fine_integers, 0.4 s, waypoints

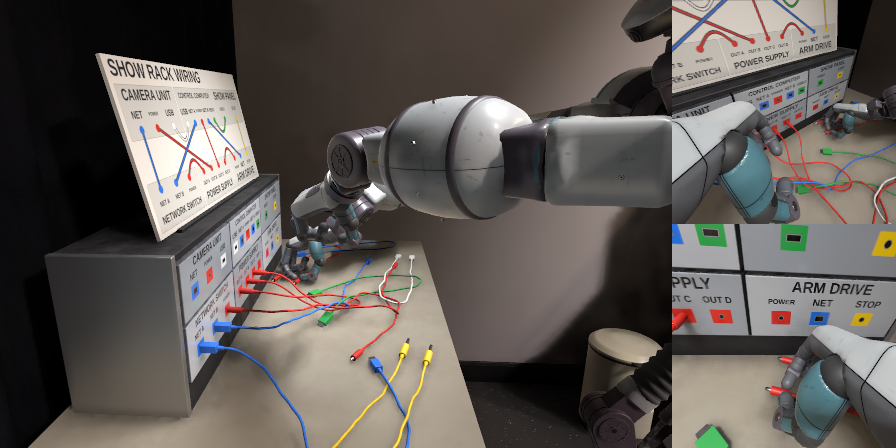R 903 -181 802, 15 44 -89, 95 -31 1, 0, tips 24 43 133, 27 69 135, 9 55 83. L 783 117 1007, -16 -44 -88, -94 35 -1, 21, tips 24 -30 133, 25 -87 135, 9 -55 93. Base. Camera 698 960 1275, 8 -96 -26, -100 -8 -1
90295,-18080,80222,-22717,-16541,-5653,0,2421,4273,13283,2732,6858,13537,868,5471,8320,78284,11722,100730,15504,-22290,3943,2117,2397,-2951,13327,2519,-8749,13544,875,-5467,9306,0,0,0

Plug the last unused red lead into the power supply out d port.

89546,-18070,81157,-22629,-16624,-5633,68,2444,4624,13118,2786,6462,13286,869,5521,7923,78228,11657,100704,15504,-22290,3942,2136,2404,-2932,13327,2522,-8704,13539,875,-5392,9293,-4,6,-3
